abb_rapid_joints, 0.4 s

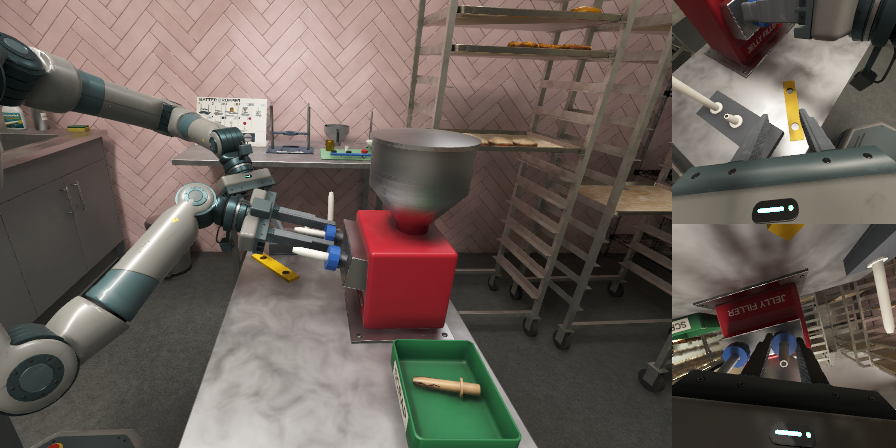R joints 26 -9 -50 97 -44 -71 75, 699 114 127, 97 0 -24, 9 92 39, 42. L joints 45 66 -61 122 -115 48 4, 566 247 60, 42 -49 -77, -76 -65 0, 56. Torso joints 780. Base. Camera 662 -536 440, 7 91 -40, 100 -6 4
T_ROB_R: MoveAbsJ [26.4,-9.5,-50.3,96.8,-44.0,-70.7,74.9], vmax, fine, tool0;
T_ROB_R: g_MoveTo 42.5;
T_ROB_L: MoveAbsJ [45.1,65.5,-61.1,122.3,-114.6,48.3,4.4], vmax, fine, tool0;
T_ROB_L: g_MoveTo 55.9;
Set_torso [779.8];
Set_base [0.0,0.0,0.0];

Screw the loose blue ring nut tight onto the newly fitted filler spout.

T_ROB_R: MoveAbsJ [26.2,-9.9,-50.0,96.7,-44.6,-70.8,75.9], vmax, fine, tool0;
T_ROB_R: g_MoveTo 32.6;
T_ROB_L: MoveAbsJ [45.1,65.5,-61.1,122.3,-114.7,48.4,4.4], vmax, fine, tool0;
Set_base [0.0,-0.1,0.0];
